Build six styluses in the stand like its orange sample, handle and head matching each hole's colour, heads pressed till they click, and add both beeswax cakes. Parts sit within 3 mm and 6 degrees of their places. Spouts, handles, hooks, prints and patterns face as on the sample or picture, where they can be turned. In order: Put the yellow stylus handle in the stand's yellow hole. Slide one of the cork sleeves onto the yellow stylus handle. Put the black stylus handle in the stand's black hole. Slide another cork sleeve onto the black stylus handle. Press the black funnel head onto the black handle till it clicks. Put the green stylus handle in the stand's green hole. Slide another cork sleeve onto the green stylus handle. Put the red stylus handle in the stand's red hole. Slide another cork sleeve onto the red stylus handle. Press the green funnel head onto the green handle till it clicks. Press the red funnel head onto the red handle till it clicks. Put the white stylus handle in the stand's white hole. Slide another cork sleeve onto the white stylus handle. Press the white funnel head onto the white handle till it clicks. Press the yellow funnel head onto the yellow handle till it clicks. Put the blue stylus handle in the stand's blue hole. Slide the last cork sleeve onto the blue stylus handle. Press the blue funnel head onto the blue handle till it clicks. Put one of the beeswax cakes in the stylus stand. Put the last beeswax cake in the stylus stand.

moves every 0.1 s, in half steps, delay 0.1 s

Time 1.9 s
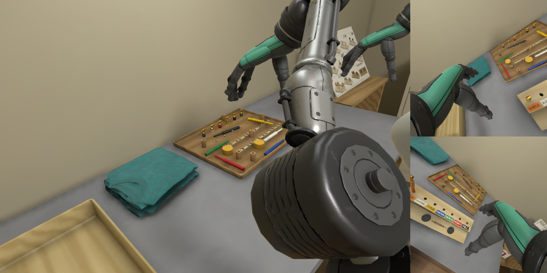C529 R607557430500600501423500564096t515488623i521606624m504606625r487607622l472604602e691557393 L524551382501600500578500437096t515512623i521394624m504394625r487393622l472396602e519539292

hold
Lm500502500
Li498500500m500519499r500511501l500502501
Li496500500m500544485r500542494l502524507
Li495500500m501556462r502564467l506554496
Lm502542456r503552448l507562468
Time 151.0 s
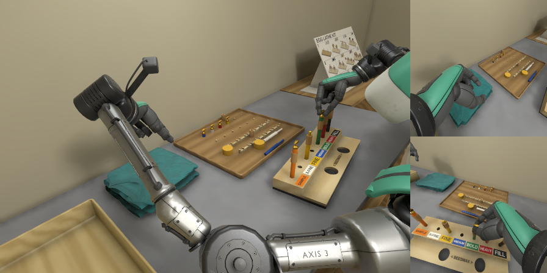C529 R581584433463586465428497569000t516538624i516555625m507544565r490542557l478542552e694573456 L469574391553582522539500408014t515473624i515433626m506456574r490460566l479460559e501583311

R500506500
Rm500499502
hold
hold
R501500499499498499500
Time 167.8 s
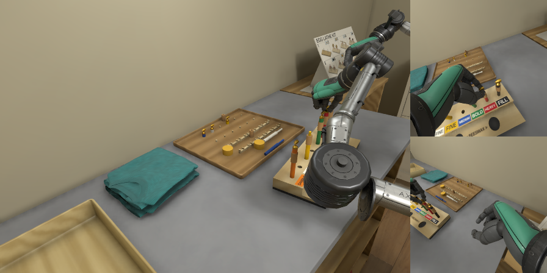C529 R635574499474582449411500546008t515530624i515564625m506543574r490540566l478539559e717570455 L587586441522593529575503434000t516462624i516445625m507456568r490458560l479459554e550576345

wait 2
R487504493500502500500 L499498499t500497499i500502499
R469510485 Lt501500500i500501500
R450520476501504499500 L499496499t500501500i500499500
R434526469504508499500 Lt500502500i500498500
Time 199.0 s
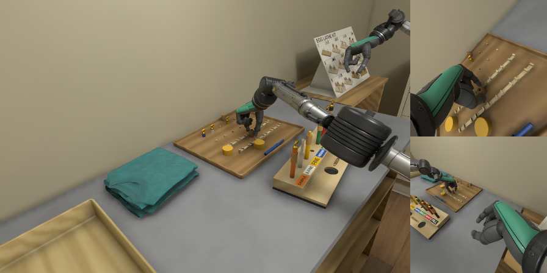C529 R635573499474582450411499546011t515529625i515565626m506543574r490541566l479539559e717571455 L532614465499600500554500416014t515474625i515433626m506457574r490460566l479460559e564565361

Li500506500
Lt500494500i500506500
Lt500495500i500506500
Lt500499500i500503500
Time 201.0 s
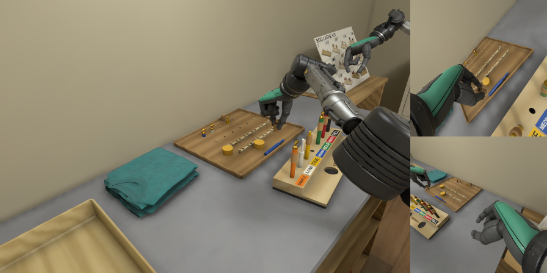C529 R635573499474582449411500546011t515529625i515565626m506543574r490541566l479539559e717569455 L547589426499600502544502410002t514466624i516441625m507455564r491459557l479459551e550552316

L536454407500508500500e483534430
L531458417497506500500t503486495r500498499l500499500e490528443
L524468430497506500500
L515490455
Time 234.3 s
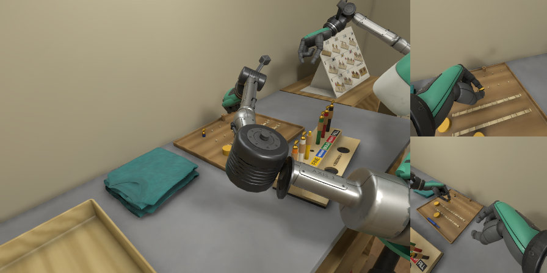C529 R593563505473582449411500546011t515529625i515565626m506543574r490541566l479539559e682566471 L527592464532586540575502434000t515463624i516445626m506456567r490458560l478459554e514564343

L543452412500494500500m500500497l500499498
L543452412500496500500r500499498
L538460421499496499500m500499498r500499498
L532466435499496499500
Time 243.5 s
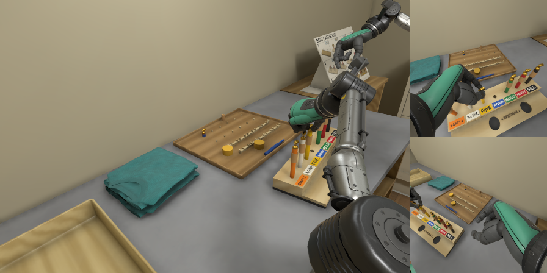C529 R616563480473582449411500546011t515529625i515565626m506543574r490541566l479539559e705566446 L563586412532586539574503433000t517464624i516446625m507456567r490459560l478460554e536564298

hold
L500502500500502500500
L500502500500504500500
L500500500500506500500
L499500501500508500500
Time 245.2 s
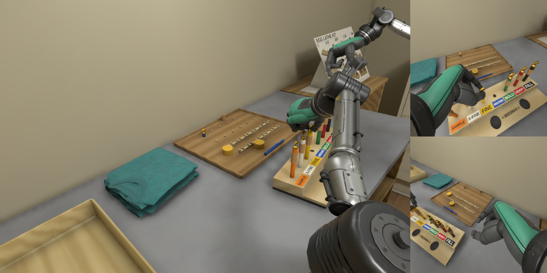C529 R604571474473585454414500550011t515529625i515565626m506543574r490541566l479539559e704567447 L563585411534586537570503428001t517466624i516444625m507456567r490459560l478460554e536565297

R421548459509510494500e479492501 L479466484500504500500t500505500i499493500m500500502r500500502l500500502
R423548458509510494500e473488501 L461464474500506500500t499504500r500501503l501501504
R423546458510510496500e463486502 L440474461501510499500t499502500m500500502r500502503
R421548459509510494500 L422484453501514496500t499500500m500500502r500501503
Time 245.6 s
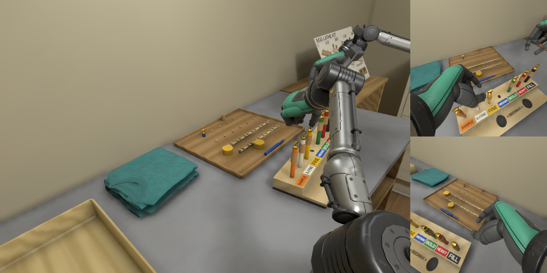C529 R587582466474588461417500556011t515529625i515565626m506543574r490541566l479539559e697565448 L555578406536586536567503425008t516470624i515438625m507456569r490460563l479461557e536567291

R420548458509510494500 L413492450501516496500m500500502l500500502
R420550458509510494500 L410494450501516496500m499500502r500500502e505524459
R421550459509510494500 L410492450501516496500m499500502r500500502e505518468
R421548459509510494500 L412490449500516497500m500500502e505514476
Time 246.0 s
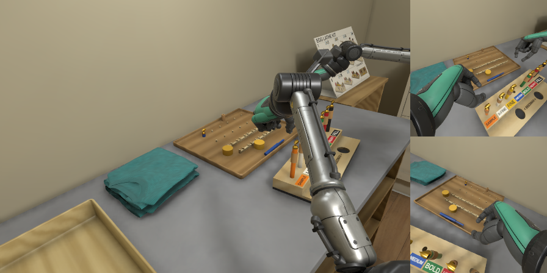C529 R569593457476592469422500562011t515529625i515565626m506543574r490541566l479539559e684562447 L536576395543584532557502418008t516470624i515437625m506457572r490460565l478461559e537573282

R423546460509510494500 L412492449500516497500m500500502
R424548462509510494500 L410494450500516497500m500500502
R433542465507508496500e430490479 L410494450500516497500
R447536471504506496500 L415492452500516497500
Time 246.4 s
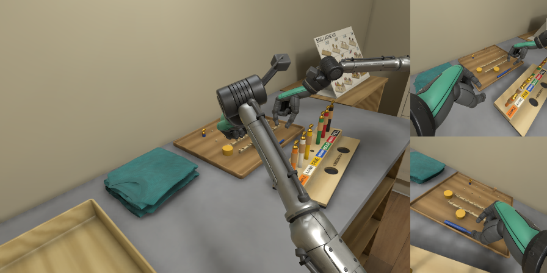C529 R555602450478594475426500567011t515529625i515565626m506543574r490541566l479539559e671561445 L519575385548583527549501413008t516470624i515437625m506457574r490460566l478461559e537574281

R469528483503504497500 L426492458501514499500
R489526494 L440494464501512499500
R500516500503502500500 L455498474499508499500e495492521
L472500483499504499500e497492514
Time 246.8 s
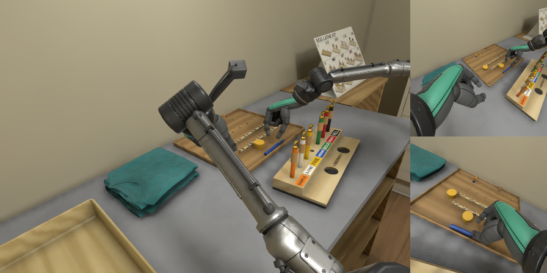C529 R549608448479595478427500569011t515529625i515565626m506543574r490541566l479539559e663561442 L503574376553582523539500408008t516470624i515437625m506457574r490460566l478461559e536574287

R501498499500500500500 L486500491500502500500e498496507
Le499500501
hold
R500498500
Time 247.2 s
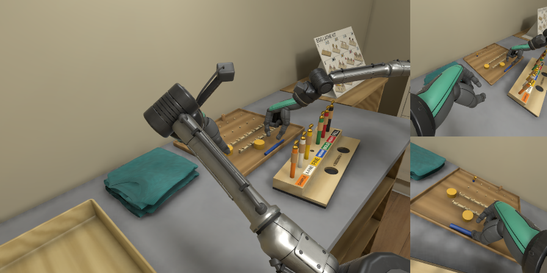C529 R549608447479595478427500569011t515529625i515565626m506543574r490541566l479539559e662561442 L501574374553582522538500408008t516470624i515437625m506457574r490460566l478461559e535573288

hold
hold
L501498499
hold
hold
L500498500
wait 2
R500510500
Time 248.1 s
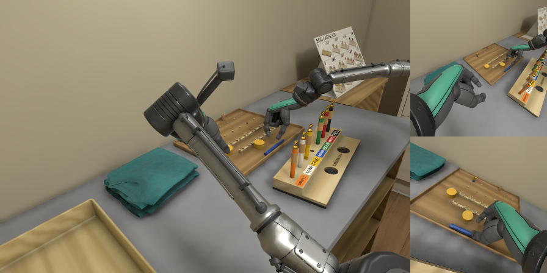C529 R549608447479595478427500569011t515529625i515565626m506543574r490541566l479539559e662561442 L501574374553582522538500408008t516470624i515437625m506457574r490460566l478461559e535573288

R500520500
R500522500
R501516501
R501510501
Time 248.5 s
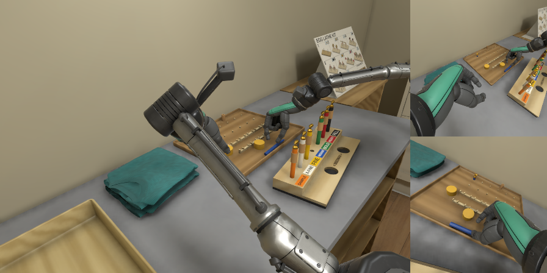C529 R549613448479595478427500569011t515529625i515565626m506543574r490541566l479539559e662562443 L501574374553582522538500408008t516470624i515437625m506457574r490460566l478461559e535573288

R500508500
hold
hold
R497500503
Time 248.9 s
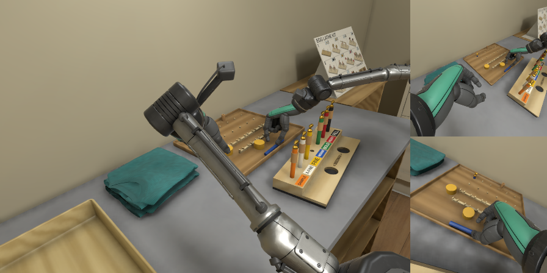C529 R549614448479595478427500569011t515529625i515565626m506543574r490541566l479539559e662563443 L501574374553582522538500408008t516470624i515437625m506457574r490460566l478461559e535573288

R496500504
R496500504
R496500504
R494500506t500501500
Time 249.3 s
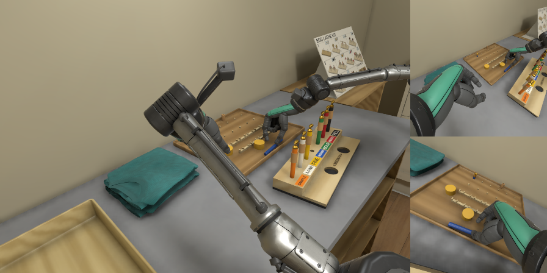C529 R548614448479595478427500569011t515528625i515565626m506543574r490541566l479539559e661563443 L501574374553582522538500408008t516470624i515437625m506457574r490460566l478461559e535573288

R494500506
R496500504t500501499
R496502504t499502499
hold
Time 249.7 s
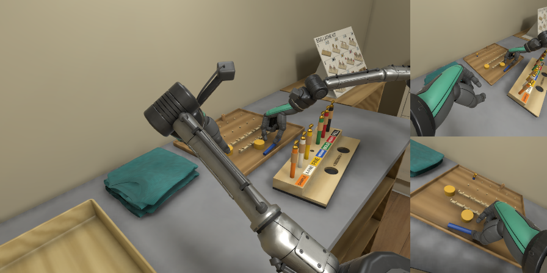C529 R547614450479595477427500569011t515528624i515565626m506543574r490541566l479539559e660564442 L501574374553582522538500408008t516470624i515437625m506457574r490460566l478461559e535573288

hold
R499500501
hold
R500498500
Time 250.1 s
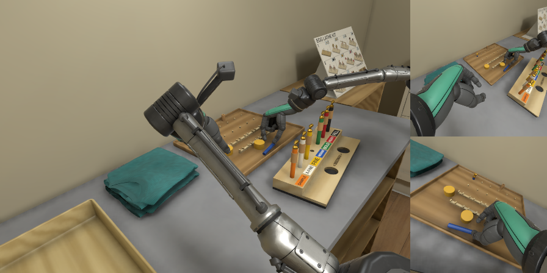C529 R546614450479595478427500569011t515529624i515565626m506543574r490541566l479539559e660564442 L501574374553582522538500408008t516470624i515437625m506457574r490460566l478461559e535573288

R500494500
R503488497
R506486494
R510486493t501499501
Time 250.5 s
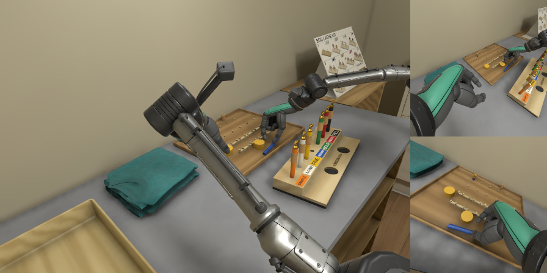C529 R546612449479595478427500569010t514530624i515565626m506543574r490541566l479539559e660564442 L501574375553582522538500408008t516470624i515437625m506457574r490460566l478461559e535573288

R511490492
R509494492
R506496494
hold
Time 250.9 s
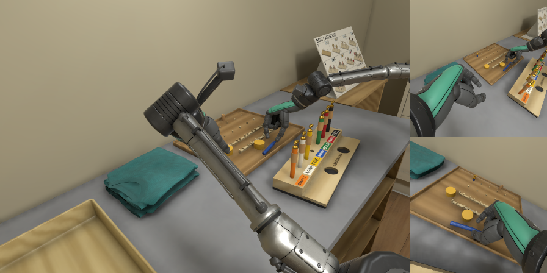C529 R548611448479595478427500569011t515529625i515565626m506543574r490541566l479539559e662562443 L501574374553582522538500408008t516470624i515437625m506457574r490460566l478461559e535573288

R501498499
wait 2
R500502500500496500500
R499506501500492503500
R497510503500488503500e501508504
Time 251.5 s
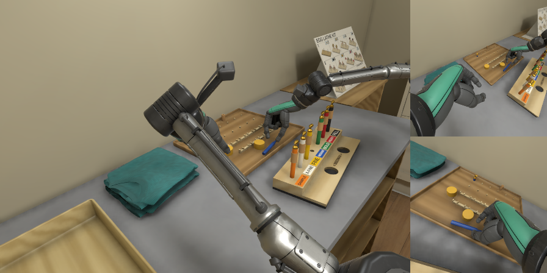C529 R548611448479595477426500567011t515529625i515565626m506543574r490541566l479539559e662563443 L501574374553582522538500408008t516470624i515437625m506457574r490460566l478461559e535573288

R496512504500486500500
R496514501500490500500
R497516500500494500500
R500516500
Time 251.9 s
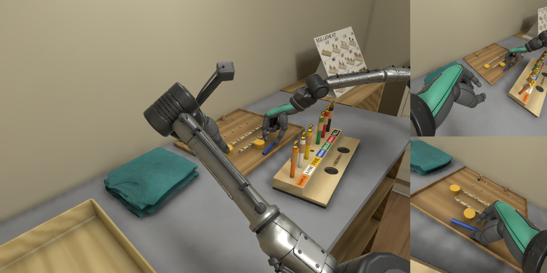C529 R548614448481595476421500561011t515529625i515565626m506543574r490541566l479539559e662565444 L501574375553582522539500408008t516470624i515437625m506457574r490460566l478461559e535574288

R500514500
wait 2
R500504500
R500506500
Rt499500499
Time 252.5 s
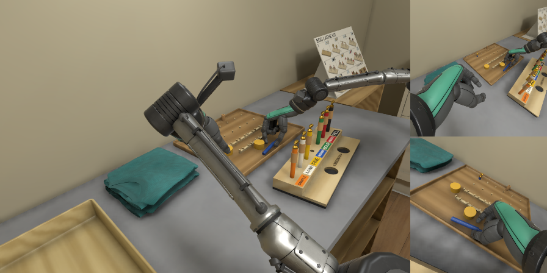C529 R548616448481595475420500561011t516529624i515565626m506543574r490541566l479539559e662566444 L501574374553582522538500408008t516470624i515437625m506457574r490460566l478461559e535574288

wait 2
Ri500499500
Rt499502500i500497500
Rt499504500i500495500
Ri500494500
Rt500504500i501493499
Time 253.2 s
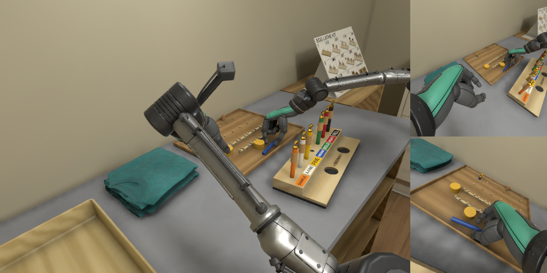C529 R547616448480595476420499561007t515531624i515563626m506543574r490541566l479539559e662566444 L501574374553582522539500408008t516470624i515437625m506457574r490460566l478461559e535574288

Rt500504500i501493499
Ri501494500
Rt500503500i500496500
Rt500501499i500498499
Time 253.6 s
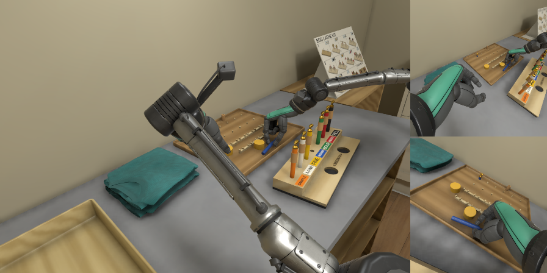C529 R548616448481595476420499561002t515533624i516557626m506543574r490541566l479539559e662566444 L501574374553582522538500408008t516470624i515437625m506457574r490460566l478461559e535574288

R501504499t500504499i500496498m500500498r500500498l500500498
R501498499m501500497r500500497
R500488500t500506499i501495499l500500497
R500478500501498499500m500500497r500500497
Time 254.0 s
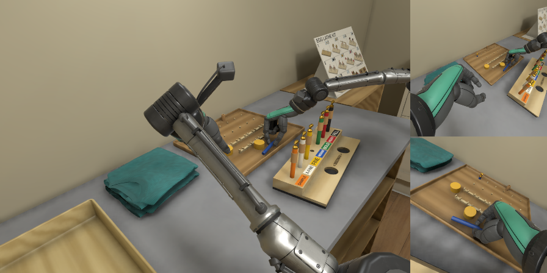C529 R548615448481595475420500561001t515534624i516556625m507543571r490541563l479539557e662566444 L501574374553582522539500408008t516470624i515437625m506457574r490460566l478461559e535574288

R501472499506494497500t501505499i501496499m500500497l500501498
R500472497509490494500r500501498
R499472496511484492500
R502470493517480489500t500504499e485480487
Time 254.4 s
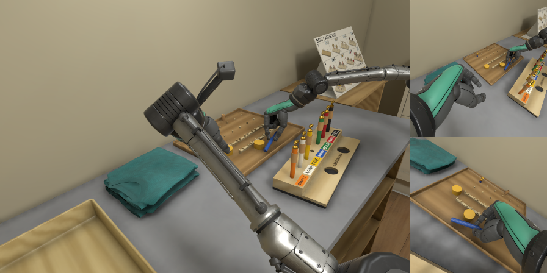C529 R548610448485597479417500556001t515534624i516556626m506543569r490541561l478540555e661565443 L501574374553582522538500408008t516470624i515437625m506457574r490460566l478461559e535574288

R503466492523476489500e488474484
R506464489523474489500
R507470487523474489500
R509470486524474491500
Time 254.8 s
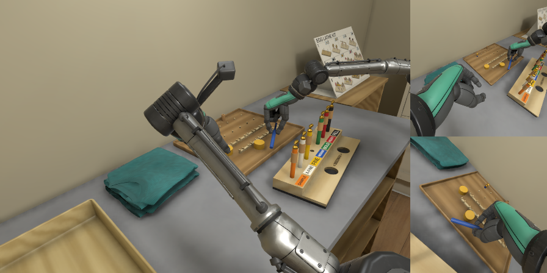C529 R549603447496600493408499540001t515534624i516556626m507543569r490541561l478540555e658561440 L501574374553582522538500408008t516470624i515437625m506457574r490460566l478461559e536573288

R512472483526474492500
R513472482527474493500
R514472480526474495500
R517474478526474495500
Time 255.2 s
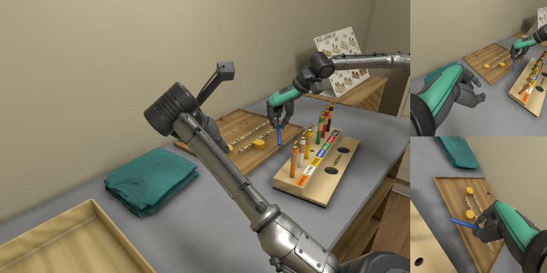C529 R552597444502599515402499519001t515534624i516556626m507543569r490541561l478540555e659556438 L501574374553582522538500408008t516470624i515437625m506457574r490460566l478461559e535573288

R519478476526474495500
R519480476526474498500e521478496
R522482476525474500500
R523482475525474500500
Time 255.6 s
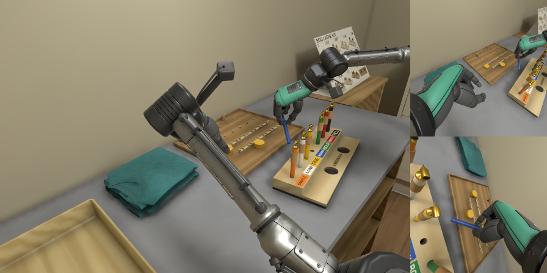C529 R555593440500595532400499502001t515534624i516556626m507543569r490541561l478540555e662552438 L501574374553582522538500408008t516470624i515437625m506457574r490460566l478461559e535573288

R523484475525474500500
R523484475525474503500
R523484475524474505500
R524484476525474506500
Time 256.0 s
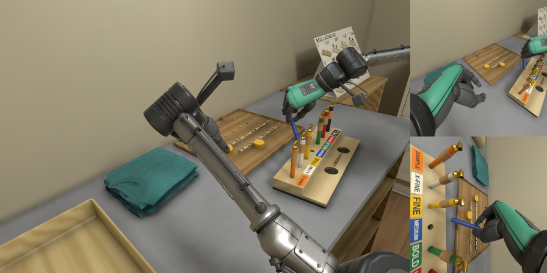C529 R560588434488586551402499479001t515534624i516556626m507543569r490541561l478540555e670549439 L501574374553582522538500408008t516470624i515437625m506457574r490460566l478461559e535573288

R524484476524474507500e538490502
R524484476524474507500e540494504
R524486476524474507500e538510513
R523486478524474510500e535522519
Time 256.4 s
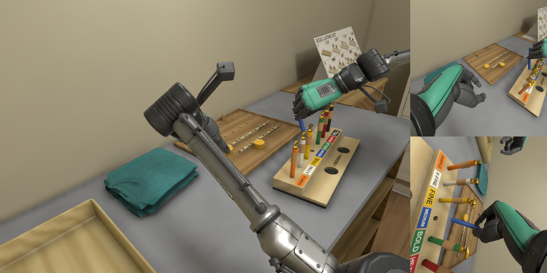C529 R565585430473574562408499460001t515534624i516556626m507543569r490541561l478540555e678549440 L501574374553582522539500408008t516470624i515437625m506457574r490460566l478461559e535574288

R524486479522474512500
R526488478521474513500t501504499
R526490478521474513500
R526498478521474516500
